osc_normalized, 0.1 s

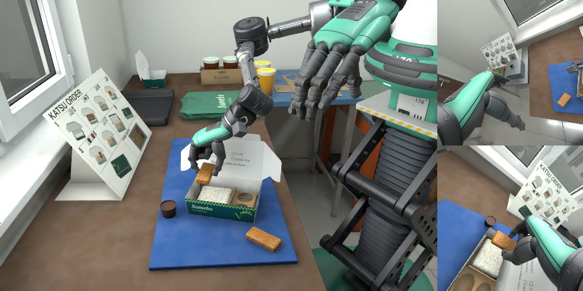R 543 -191 120, 5 -5 -100, 74 -67 7, 18, tips 15 24 125, 15 69 125, 7 45 66, -10 41 59, -22 40 54. L 501 124 398, 0 0 -100, -100 0 0, 96, tips 15 12 123, 21 -106 124, 4 -106 125, -13 -107 122, -28 -104 102. Base. Camera 861 429 568, -44 -76 -48, -86 51 -3

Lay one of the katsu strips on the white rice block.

[0.002, 0.001, -0.048, 0.000, -0.004, -0.020, 0.93, 0.000, 0.000, 0.000, 0.000, 0.000, 0.000, 0.000, 0.000, 0.000, 0.000, 0.000, 0.000, 0.000, 0.000, 0.000, 0.000, 0.000, 0.000, 0.000, 0.000, 0.000, -1.00, 0.000, 0.000, 0.000, 0.000, 0.000, 0.000, 0.000, 0.000, 0.000, 0.000, 0.000, 0.000, 0.000, 0.000, 0.000, 0.000, 0.000, 0.000]
